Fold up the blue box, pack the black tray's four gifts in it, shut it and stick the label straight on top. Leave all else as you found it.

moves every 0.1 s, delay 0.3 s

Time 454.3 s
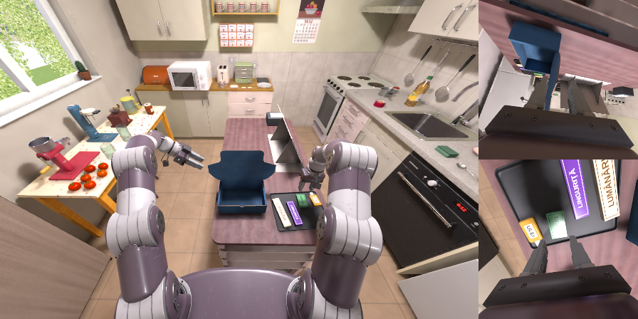C544 R588668369500600499400500503044e569568316 L459640388573568506492500600040e434576323

R531496499501493499500
R529496499501493499500
R523497499501494500500
R513501499
R504505499
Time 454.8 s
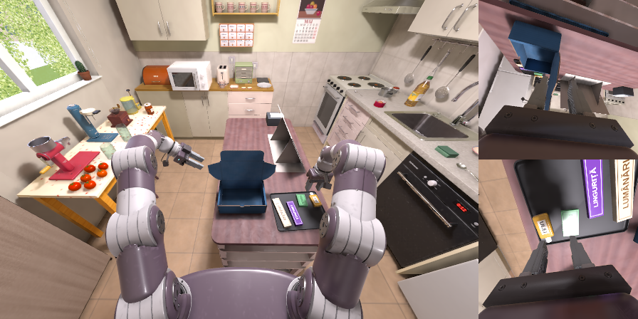C544 R598667369500600501400500494044e574569316 L459640388573568506492500600040e434576323

R500504499500500499500
R499501499
hold
hold
R492498498500502500500
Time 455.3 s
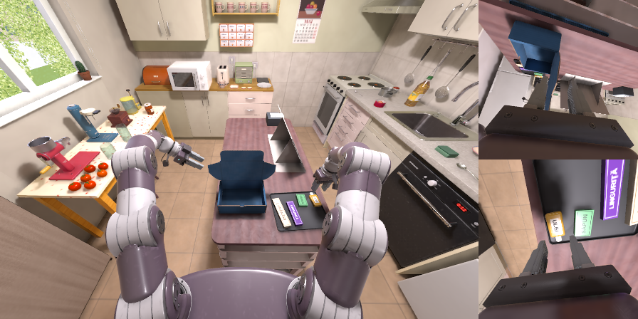C544 R604668369500600501401500489044e578571316 L459640388573568506492500600040e434576323

R482497499500504500500
R473496499499506500500
R468495499499508501500
R470495499499507501500
R477497498499505501500
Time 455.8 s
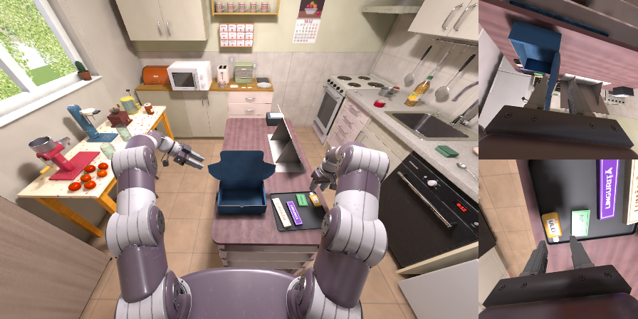C544 R601668369501600501400501492044e576570316 L459640388573568506492500600040e434576323

R488501498
R496505499
R500505499
hold
R500499499
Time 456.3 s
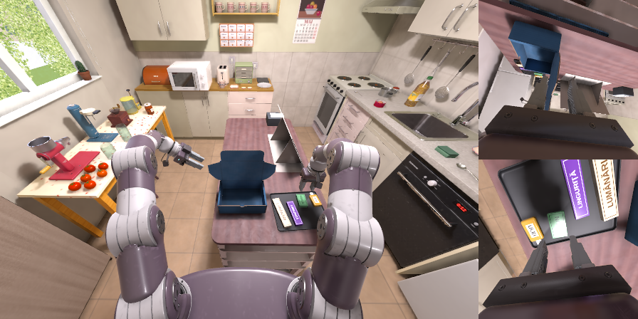C544 R588666369500600500400500502044e569567316 L459640388573568506492500600040e434576323

hold
R501499499
R508498499501499500500
R517497499501496500500
R526496499501494499500
R531495499501493499500
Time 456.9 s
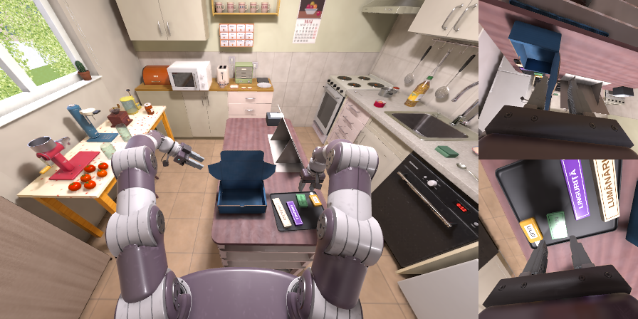C544 R588668369500600500400500502044e570568316 L459640388573568506492500600040e434576323

R529495499501493499500
R523497499501494499500
R512501499
R503505499
hold
